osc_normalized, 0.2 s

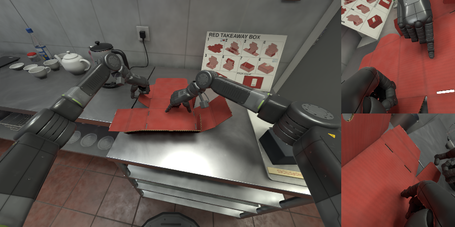R 608 -34 812, 18 -1 -98, 1 100 -1, 73, tips 15 -12 123, 15 107 123, 6 44 74, -10 40 66, -21 39 60. L 670 145 849, 1 0 -100, -42 91 -1, 10, tips 14 -15 107, 19 -36 72, 6 -44 75, -10 -40 66, -21 -39 59. Base. Head 0 38. Camera 150 2 1276, 69 0 -73, 1 -100 0

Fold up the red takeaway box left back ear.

[0.000, -0.003, 0.000, 0.000, 0.000, 0.000, -0.20, 0.000, 0.000, 0.000, 0.000, 0.000, 0.000, 0.000, 0.000, 0.000, 0.000, 0.000, 0.000, 0.000, 0.000, 0.000, 0.000, 0.093, -0.071, 0.000, 0.000, 0.000, 0.82, 0.000, 0.000, 0.000, 0.000, 0.000, 0.000, 0.000, 0.000, 0.000, 0.000, 0.000, 0.000, 0.000, 0.000, 0.000, 0.000, 0.000, 0.000, 0.000, 0.000]
